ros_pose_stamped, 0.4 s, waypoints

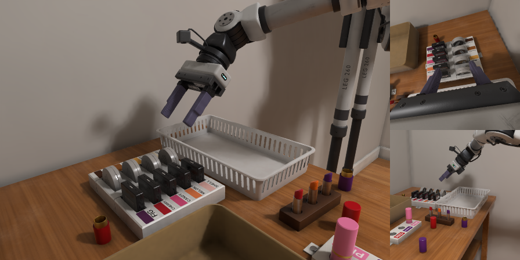R 857 -285 138, 70 -11 -71, -15 -99 0, 66. Camera 1246 111 316, -69 -63 -36, -66 75 -3
pose: {position: {x: 0.8566, y: -0.2853, z: 0.1377}, orientation: {x: 0.921, y: -0.069, z: 0.383, w: 0.031}}
gripper: {position: 0.0664}

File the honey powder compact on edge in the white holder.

finished: true
